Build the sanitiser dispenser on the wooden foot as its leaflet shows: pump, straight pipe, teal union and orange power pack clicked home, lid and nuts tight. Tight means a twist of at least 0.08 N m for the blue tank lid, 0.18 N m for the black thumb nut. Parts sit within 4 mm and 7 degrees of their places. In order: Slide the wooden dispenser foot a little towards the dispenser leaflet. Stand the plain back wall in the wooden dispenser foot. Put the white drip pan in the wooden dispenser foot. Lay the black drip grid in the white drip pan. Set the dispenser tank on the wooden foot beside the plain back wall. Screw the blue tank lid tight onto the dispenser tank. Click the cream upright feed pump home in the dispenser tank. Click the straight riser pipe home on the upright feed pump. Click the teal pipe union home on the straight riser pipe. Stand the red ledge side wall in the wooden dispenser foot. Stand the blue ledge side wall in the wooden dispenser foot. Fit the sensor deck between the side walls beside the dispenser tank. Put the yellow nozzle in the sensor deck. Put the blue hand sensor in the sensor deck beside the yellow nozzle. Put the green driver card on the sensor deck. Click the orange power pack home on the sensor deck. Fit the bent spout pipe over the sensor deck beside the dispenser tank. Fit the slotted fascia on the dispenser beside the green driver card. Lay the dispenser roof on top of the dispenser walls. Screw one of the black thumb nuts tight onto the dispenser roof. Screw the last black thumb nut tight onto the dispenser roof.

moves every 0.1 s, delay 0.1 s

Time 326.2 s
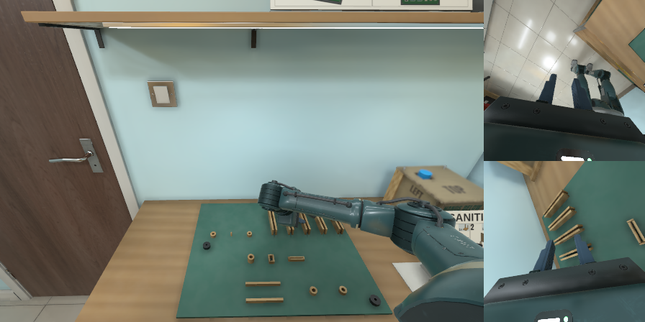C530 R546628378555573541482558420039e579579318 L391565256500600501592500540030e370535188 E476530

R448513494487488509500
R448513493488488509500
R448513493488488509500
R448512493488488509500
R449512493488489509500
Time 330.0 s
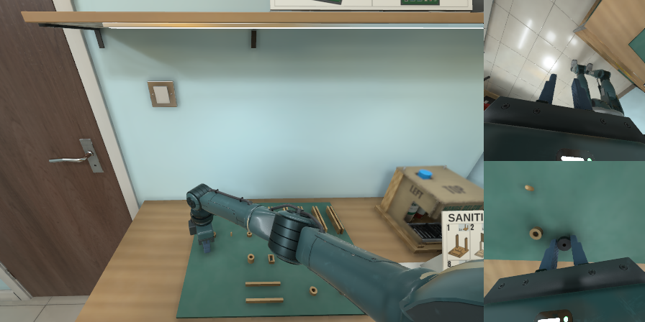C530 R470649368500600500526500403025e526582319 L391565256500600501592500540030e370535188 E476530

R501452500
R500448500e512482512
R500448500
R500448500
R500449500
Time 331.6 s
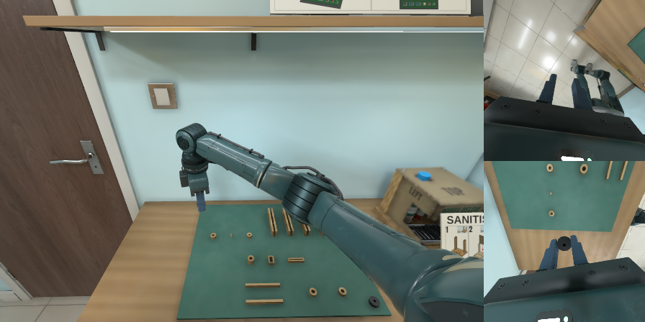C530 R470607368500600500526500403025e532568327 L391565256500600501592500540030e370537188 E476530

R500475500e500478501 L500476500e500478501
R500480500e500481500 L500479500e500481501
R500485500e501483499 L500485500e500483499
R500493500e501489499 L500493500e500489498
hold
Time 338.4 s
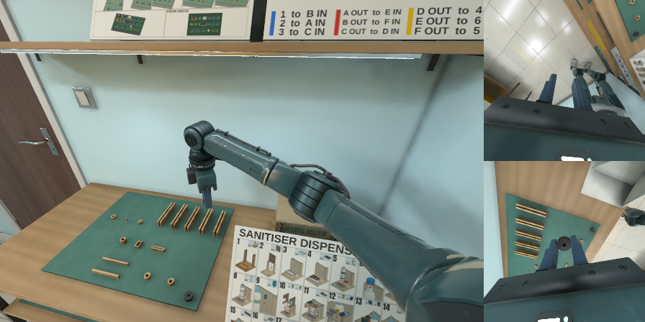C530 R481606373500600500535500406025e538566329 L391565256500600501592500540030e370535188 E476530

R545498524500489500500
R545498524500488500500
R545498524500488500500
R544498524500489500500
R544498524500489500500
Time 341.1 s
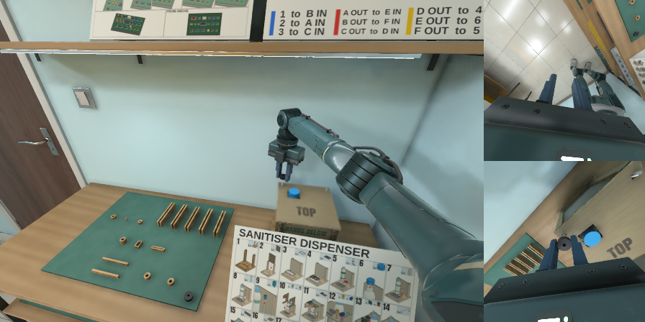C530 R537609403499600501575501434025e559558331 L391565256500600501592500540030e370535188 E476530

R500505500
R500505500
R500505500
R500505501
R500505501
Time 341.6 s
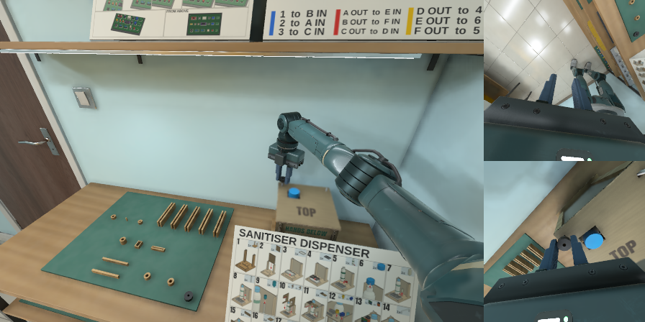C530 R537611403499600501575501434025e558559330 L391565256500600501592500540030e370535188 E476530

R500505500
R500505499500499500500
R500506500
R500506500
R499505500
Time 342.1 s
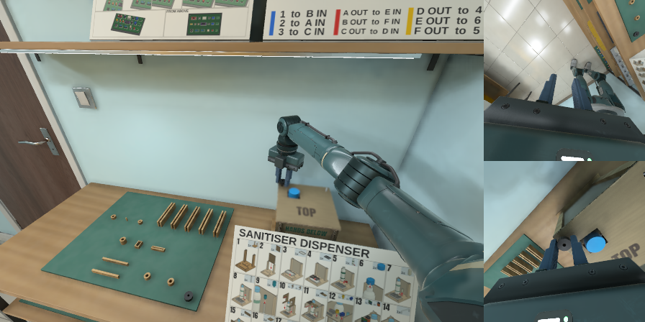C530 R537614403499600500576501434025e557561330 L391565256500600501592500540030e370535188 E476530

R500504500
hold
R500500500
hold
hold
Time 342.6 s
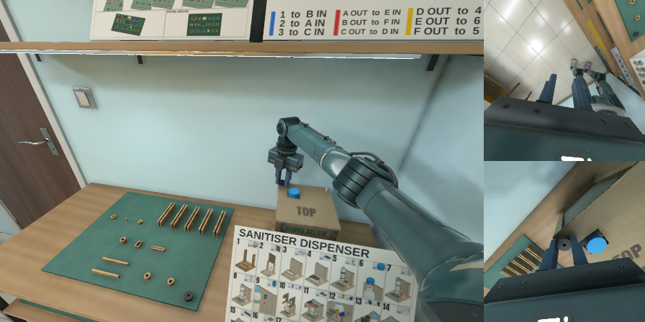C530 R537614403499600500576501435025e558561330 L391565256500600501592500540030e370535188 E476530

hold
hold
hold
R500501500500508500500
R500501500500518500500
R500502500500533500500
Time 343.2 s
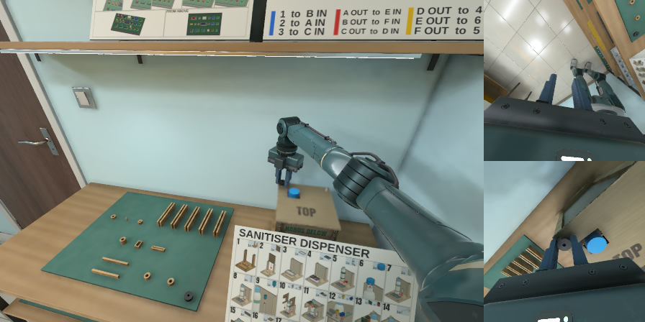C530 R537614403499600501570501429025e557561330 L391565256500600501592500540030e370535188 E476530

R500502500500547500500
R500502500500553500500
R500502500500554500500
R500501500500554500500
R500501500500555500500
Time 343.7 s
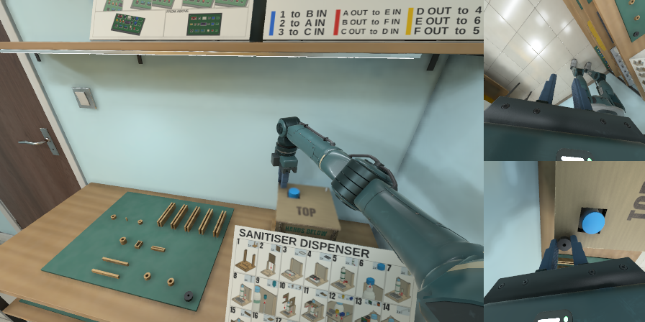C530 R537614403500600501480501402025e556562330 L391565256500600501592500540030e370535188 E476530

R500501500500555500500
R500501500500555501500
R500501500500554501500
R500501500500555500500e500499500
R499501500500554500500
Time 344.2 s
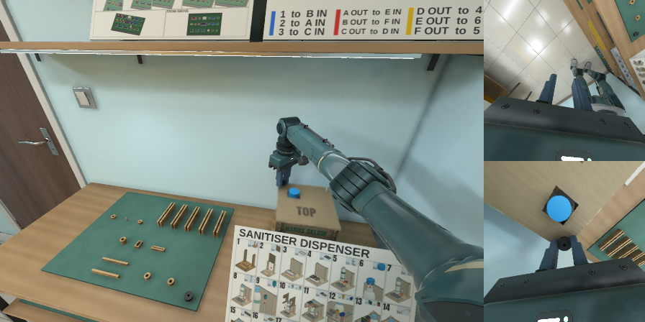C530 R537615403500600501406500466025e556563330 L391565256499600501592500540030e370535188 E476530

R499501499500554501500
R499501499500554501500
R499501499500554501500
R499501500500554501500
R499501500500554501500
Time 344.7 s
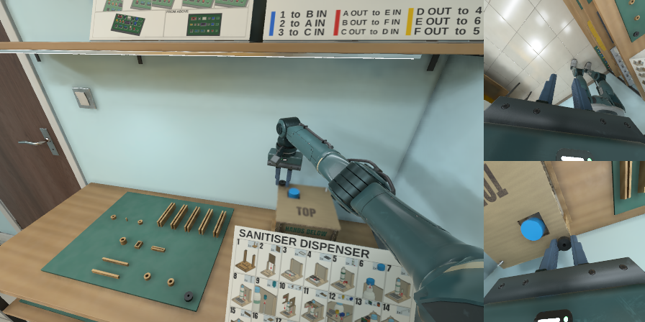C530 R537615403500600501415500553025e555564330 L391565256500600501592500540030e370535188 E476530

R499501500500554501500
R499501500500554501500
R499501500500554501500
R499501500500554501500e501502499
R499501500500554501500
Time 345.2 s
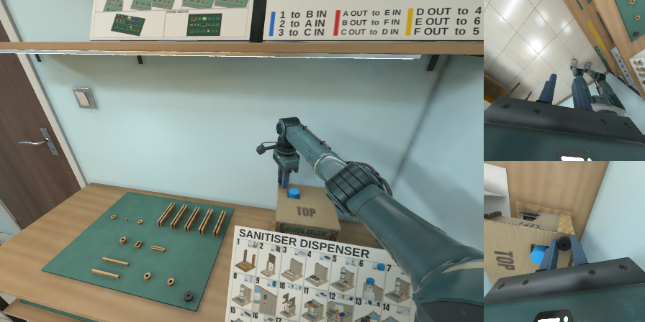C530 R537615403500600500509500600025e554564330 L391565256500600501592500540030e370535188 E476530

R499501500500554501500
R499501500501554501500
R499501500501550500500
R499501500500531500500
R499501500500511500500
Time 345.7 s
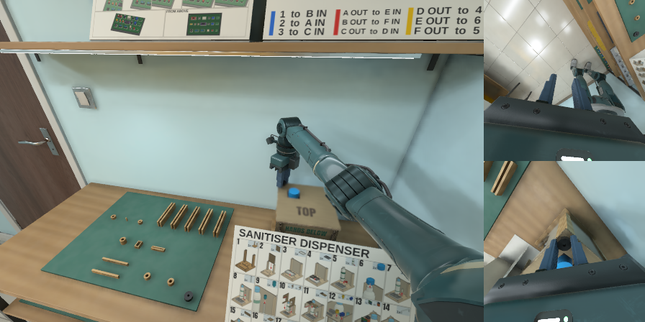C530 R537615403499600500582500557025e553566330 L391565256499600501592500540030e370535188 E476530

R499501500500502500500
hold
R499501500500496500510
R499501500500477500507
R500500500500456500500
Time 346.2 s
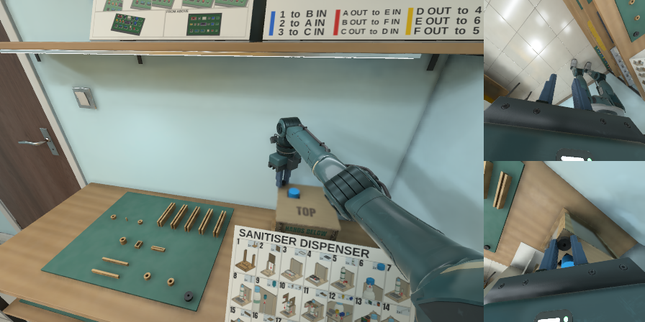C530 R537615403499600500580500560032e553566330 L391565256499600501592500540030e370535188 E476530

R501499501500446500500
R500499500500445500500e505495501
R500500500500445500500
R501500500500444500500
R500500500500445501500
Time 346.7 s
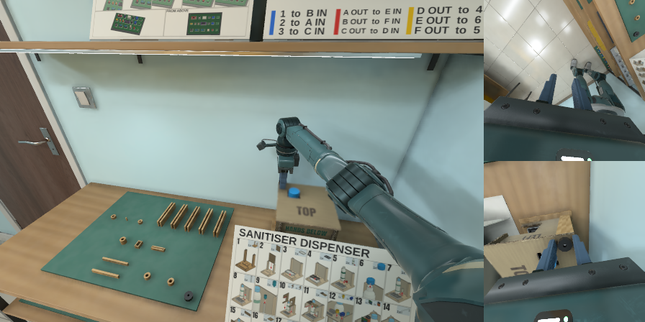C530 R537615403500600500483500599032e554564330 L391565256500600501592500540030e370535188 E476530

R500500500500444500500
R500500500500445500500
R500500500500445500500
R500500500500444500500
R500500500500445500500
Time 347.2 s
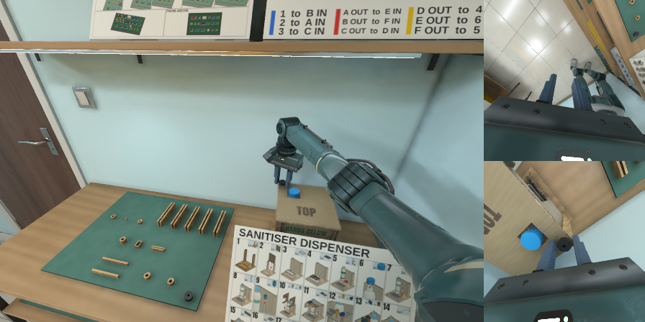C530 R537615403500600500411500545032e555563330 L391565256500600501592500540030e370535188 E476530

R500500500500444500500
R500500500500444500500
R500500500500444500500
R500500500500445500500
R500500500500444500500e503496500
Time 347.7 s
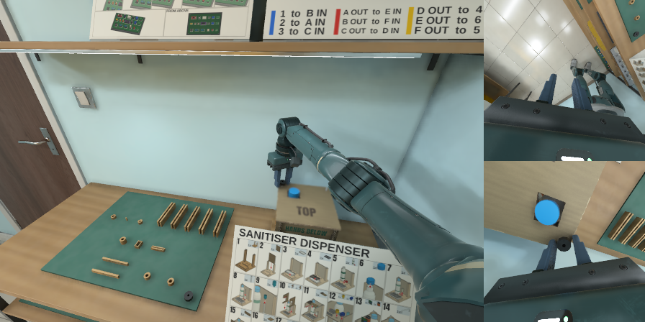C530 R537615403500600500422500438032e556563330 L391565256500600501592500540030e370535188 E476530

R500500500500445500500
R500499500500445500500
R500500500500445500500
R500500500500445500500
R500500500500444500500
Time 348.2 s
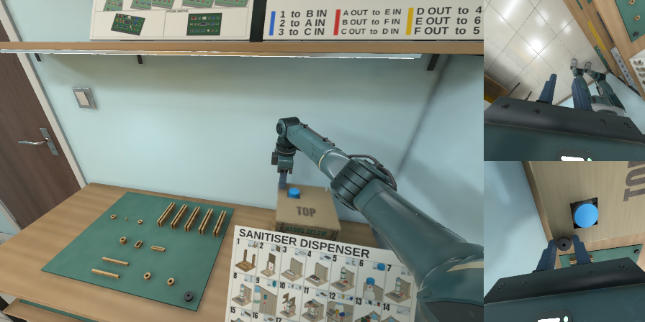C530 R537615403500600500502500400032e556562330 L391565256500600501592500540030e370535188 E476530

R500500500500445500500
R501500500500449500500
R501500500500467500500
hold
hold
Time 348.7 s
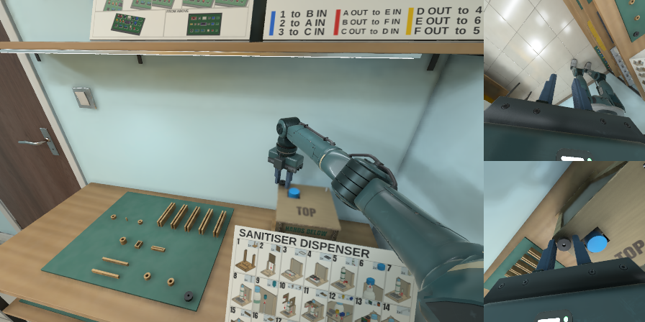C530 R537615403500600500574500433032e557561330 L391565256500600501592500540030e370535188 E476530

R500500500500500500468
hold
hold
hold
R500500500500504500500
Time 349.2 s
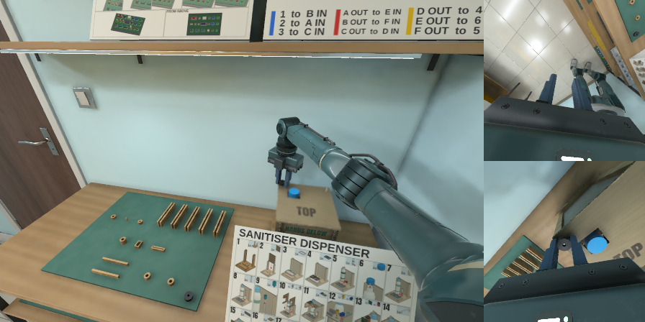C530 R537615403500600500574500433024e557561330 L391565256500600501592500540030e370535188 E476530

R500500500500522500500
R500500500500541500500
R500500500500550500500e502499499
R500500500500551500500
R500500500500552500500
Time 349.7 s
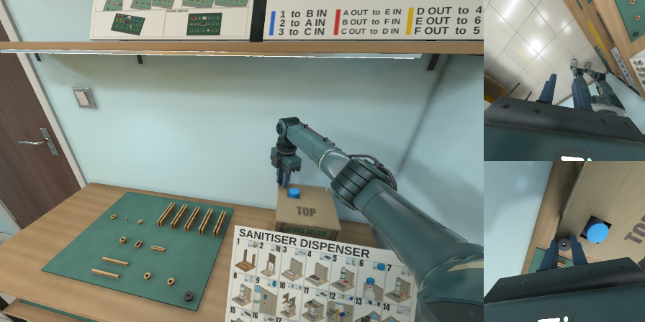C530 R537615403500600500514500401024e557561330 L391565256500600501592500540030e370535188 E476530

R500500500500552500500
R500500500500552500500
R500500500500552500500
R500500500500552500500
R500500500500551500500
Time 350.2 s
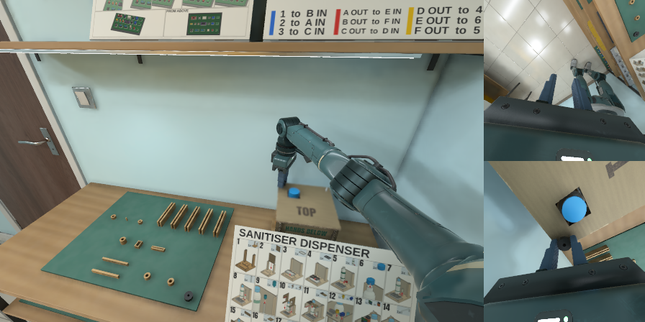C530 R537615403499600500433500426024e556562330 L391565256500600501592500540030e370535188 E476530

R500500500500552500500
R500500499500552500500
R500500499500553500500
R500500499500552500500
R499500499500552500500e500499501
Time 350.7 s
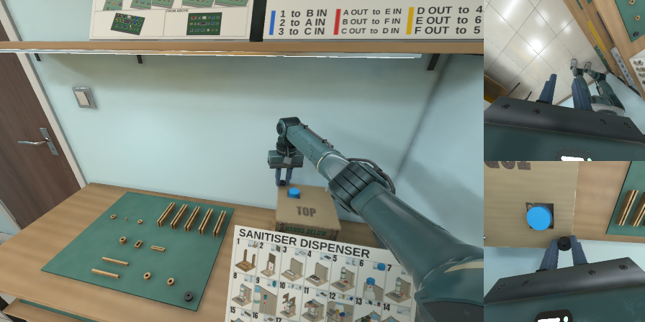C530 R537615403499600500402499522024e555564330 L391565256499600501592500540030e370535188 E476530

R499500499500552500500
R499500499500552500500
R499500499500552500500
R499500500500552501500
R499500500500552501500
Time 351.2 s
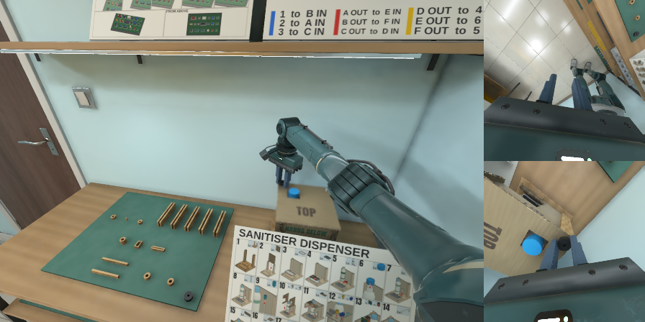C530 R537615403499600500463499593024e555564330 L391565256499600501592500540030e370535188 E476530

R499500500500552500500
R499500500500551500500
R499500500500552501500
R499500500500552501500
R499500500500552501500
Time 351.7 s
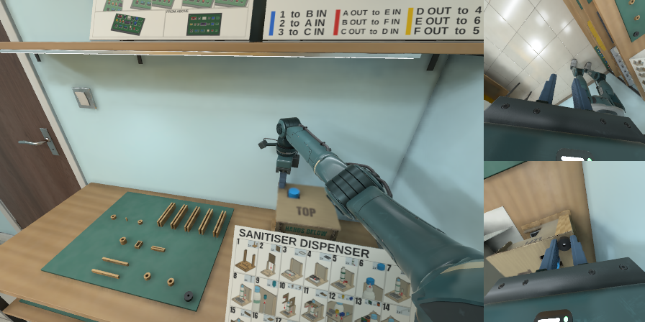C530 R537615403500600501547500588024e553566330 L391565256500600501592500540030e370535188 E476530

R499499500500549501500e500500501
R499499500500531501500
hold
hold
hold
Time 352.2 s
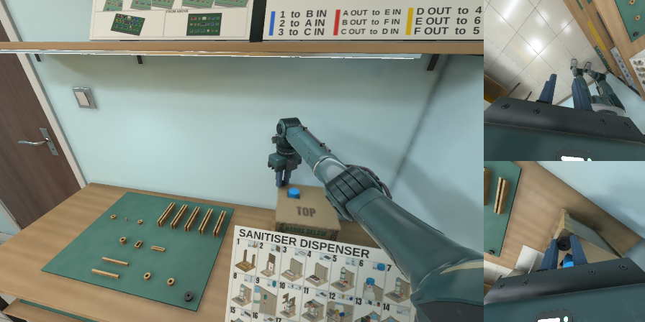C530 R537615403500600501587500549024e554566329 L391565256499600501592500540030e370535188 E476530

R499499500500479500510
R499499500500457500508
R500500500500449500500
R502501500499448500500
R501501500499448500500
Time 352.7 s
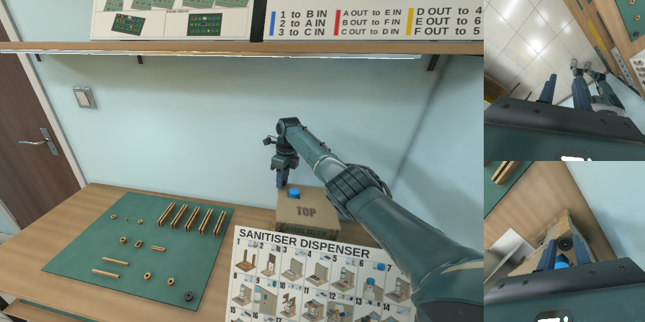C530 R537615403500600501544500590032e554565330 L391565256500600501592500540030e370535188 E476530

R500500500500448500500
R500500500500448500500
R500500500500447500500
R500500500500448500500
R500500500500448500500e504496501
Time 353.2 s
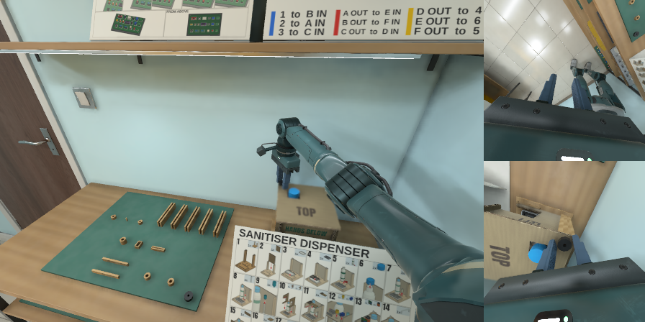C530 R537615403500600500443500582032e554564330 L391565256500600501592500540030e370535188 E476530

R500500500500448500500
R501500500500448500500
R500500500500449500500
R500500500500448499500
R500500500500449499500
